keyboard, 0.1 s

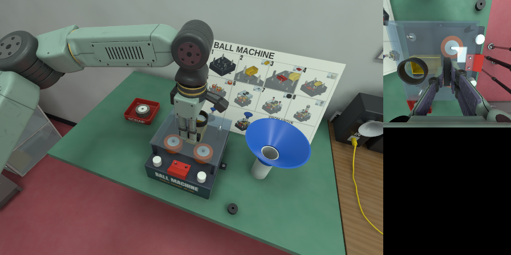R 9 408 345, 0 100 -1, -36 0 -93, 14. Base. Camera 556, 2 75 67, 100 -3 0

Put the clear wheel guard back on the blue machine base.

> f2 x14
